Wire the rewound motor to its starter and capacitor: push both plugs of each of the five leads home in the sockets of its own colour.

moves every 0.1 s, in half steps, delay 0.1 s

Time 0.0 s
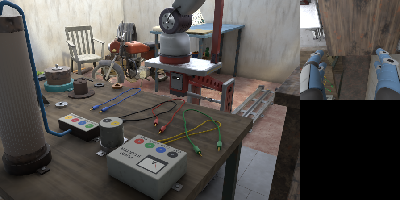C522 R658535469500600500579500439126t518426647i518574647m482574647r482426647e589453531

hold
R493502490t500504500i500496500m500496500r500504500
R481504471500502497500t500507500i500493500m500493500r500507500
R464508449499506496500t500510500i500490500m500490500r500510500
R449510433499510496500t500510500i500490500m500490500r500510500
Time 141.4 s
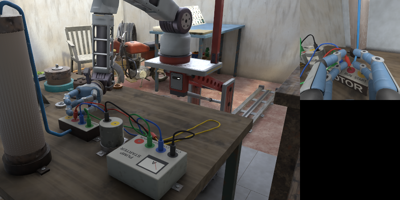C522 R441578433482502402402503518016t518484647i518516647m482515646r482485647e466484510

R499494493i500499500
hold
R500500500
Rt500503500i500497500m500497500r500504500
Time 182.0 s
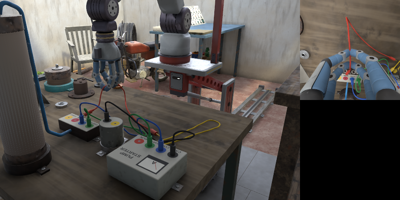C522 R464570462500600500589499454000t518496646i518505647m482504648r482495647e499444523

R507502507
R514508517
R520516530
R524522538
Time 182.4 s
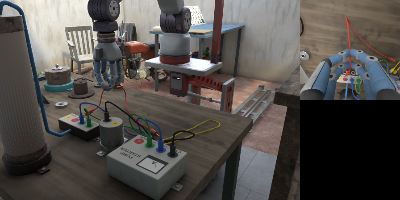C522 R465571464500600500589499454000t518496646i518505647m482504648r482495647e499443524

R527526538
R526532536
R523538533
R521538532
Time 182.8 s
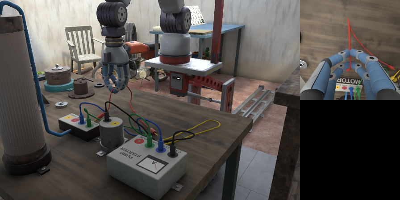C522 R471577472500600500589499454000t518496646i518505647m482504648r482495647e501442525

R520542528
R519544526
R516548523
R515546522
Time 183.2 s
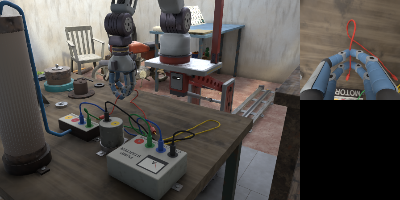C522 R475586478501600500589499454000t518496646i518505647m482504648r482495647e500444523

R511538515
R508526509t500531478i500455462m500453459r500544463
R504514504t500522485i500466474m500465472r500533475
Rt500501497i500492493m500492492r500508493
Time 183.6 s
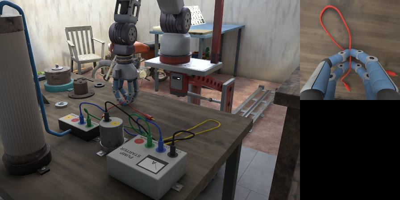C522 R477593481501600500589499454000t518496646i518505647m482504648r482495647e499447520

Rt500486500i500513499m500513498r500488499
Rt500484501i500516500m500516499r500485500
Rt500484502i500519502m500514501
Rt500494501i500510501
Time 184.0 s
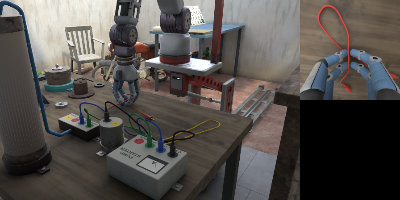C522 R477593481501600500589499454016t518482646i518515646m482514645r482485645e499447520

Ri500503501r500497501
Rt500502500i500499500
hold
hold
hold
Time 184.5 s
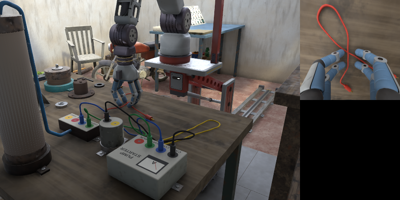C522 R477593481501600500589499454024t518480646i518521646m482520646r482480647e499447520

hold
R497490497
R493480490500502500500
R485474478503512497500
R479478465504524496500
R475482458507530496500
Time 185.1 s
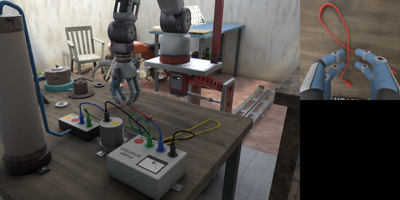C522 R475589478502600501586499449024t518480646i518521646m482520646r482480647e498446521

R472486455506532497500
R472490455504532496500
R471494454504532496500
R471496454506532495500
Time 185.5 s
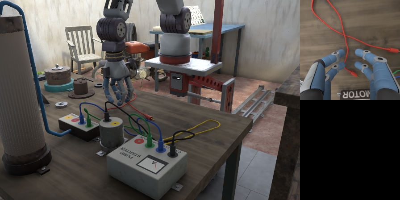C522 R469586469505600504572499431024t518480646i518521646m482520646r482480647e495451517

R469498455506532495500
R473498459504532496500
R477500464503530497500
R488500478503518497500
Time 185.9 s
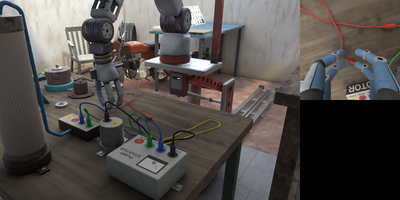C522 R464586460509599506555500416024t518480646i518521646m482520646r482480647e491457512

R495500491501506499500
hold
hold
hold
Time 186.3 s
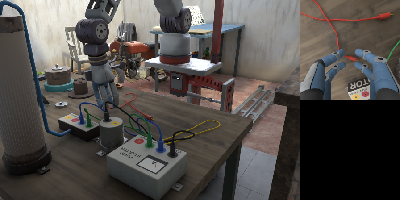C522 R462586458511599507550501413024t518480646i518521646m482520646r482480647e491458512

R501502501500490500500
R500502503500478500500
R500502503501466499500
R499502501503462500500
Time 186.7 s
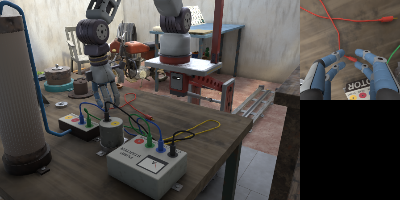C522 R462586458510599508559501419024t518480646i518521646m482520646r482480647e491458512

R499502501503460500500
R497502503501460499500
R497502503501460499500
R497502503501460499500
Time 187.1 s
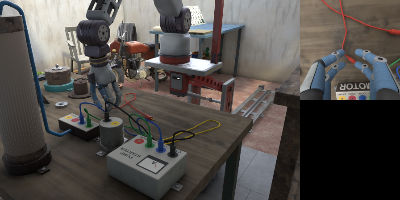C522 R462587459508599512581501442024t518480646i518521646m482520646r482480647e491459510

R497500500503460500500
R496502501503460500500
R497502500501460499500
R497502500501460499500
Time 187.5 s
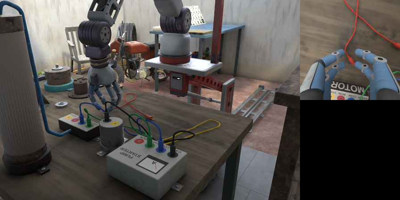C522 R461587459504599516595501467024t518480646i518521646m482520646r482480647e492460509

R497502500503460500500
R497502500503462500500
R497502500501462499500
R497502500501462499500
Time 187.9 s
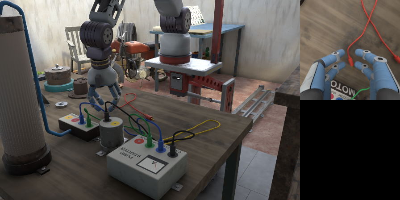C522 R460587459501598518600501492024t518480646i518521646m482520646r482480647e493460509

R497502500501464499500
R497502497503470500500
R499502499
R500502500500494500500
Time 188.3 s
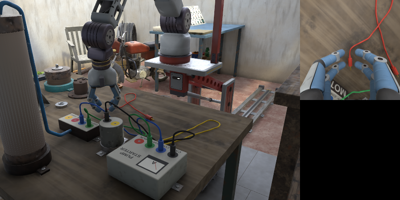C522 R460588459497598519599500515024t518480646i518521646m482520646r482480647e494461508

hold
hold
hold
R500510500
R499520499t500501500i500499500m500499500r500502500
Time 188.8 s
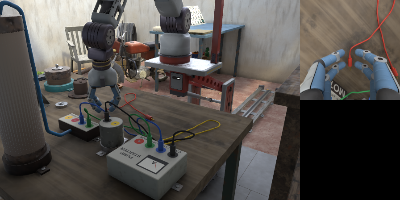C522 R460588459497598518599500516024t518480646i518521646m482520646r482480647e494461508

R497528500t500505500i500495500m500496500r500505500
R499524501r500505500
R500518500t500505500m500496500r500505500
R501512499t500505500i500495500m500496500r500505500
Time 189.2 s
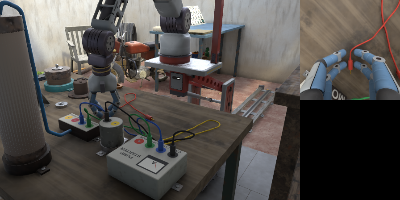C522 R459593459497598518599500516016t518484646i518517646m482517646r482484647e493463506

Rt500505500i500495500m500496500r500505500
Rt500505500m500496500
R501508501503500500500t500505500i500495500m500496500r500505500
Rt500505500i500495500m500496500r500505500
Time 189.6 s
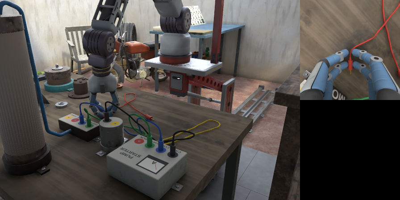C522 R459593459497598518599500516004t518491646i518511646m482514646r482487647e493463506

Rt500505500i500495500m500501500r500500501
Rt500505500i500495500m500501500r500500499
Rt500505500i500495500r500499500
Rt500505500i500494499
